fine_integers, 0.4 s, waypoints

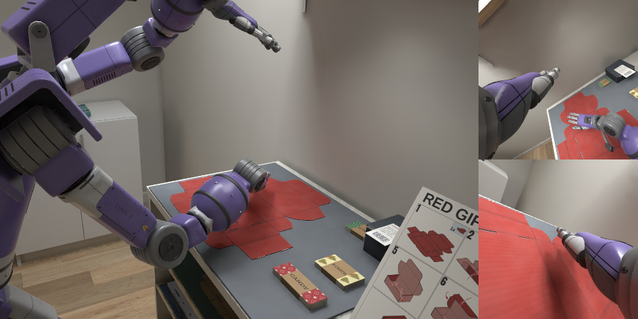R 620 17 834, 20 23 -95, 62 73 31, 29, tips 55 104 74, 27 142 99, 4 153 101, -18 145 97. L 547 -25 1256, 0 0 -100, -100 0 0, 30, tips 55 -104 74, 26 -144 96, 5 -153 102, -18 -145 98. Base. Camera 40 -938 1411, 45 81 -37, 88 -48 2
61995,1744,83374,10335,28158,4415,2864,5528,10384,7400,2681,14165,9944,442,15331,10141,-1761,14460,9728,54696,-2506,125611,22208,-22210,6,2960,5512,-10392,7445,2643,-14359,9638,465,-15345,10201,-1754,-14456,9753,0,0,0

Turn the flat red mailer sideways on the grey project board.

61987,1738,83405,10343,28158,4415,2874,5485,10422,7400,2641,14436,9584,442,15372,10106,-1756,14372,9794,58104,-1668,111984,17590,-23512,1915,2978,5502,-10394,7449,2656,-14395,9674,484,-15260,10273,-1754,-14459,9747,0,-4,-3
